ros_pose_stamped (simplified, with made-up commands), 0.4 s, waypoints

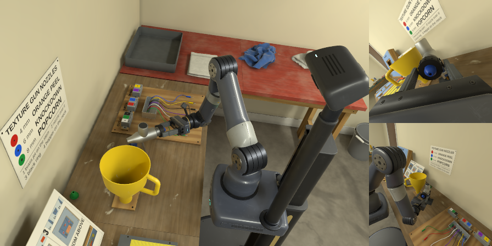R 430 -175 189, 82 57 0, 55 -78 -29, 67. Base. Camera 318 822 1186, 1 -73 -68, -99 -11 10
pose: {position: {x: 0.4304, y: -0.1747, z: 0.1891}, orientation: {x: -0.697, y: -0.112, z: -0.637, w: 0.309}}
gripper: {position: 0.0672}
base: {forward: 0.0000, left: 0.0000, turn_left: 0.000}

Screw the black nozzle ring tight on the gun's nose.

pose: {position: {x: 0.4298, y: -0.1748, z: 0.1890}, orientation: {x: -0.581, y: -0.402, z: -0.707, w: 0.005}}
base: {forward: -0.0001, left: -0.0001, turn_left: 0.000}
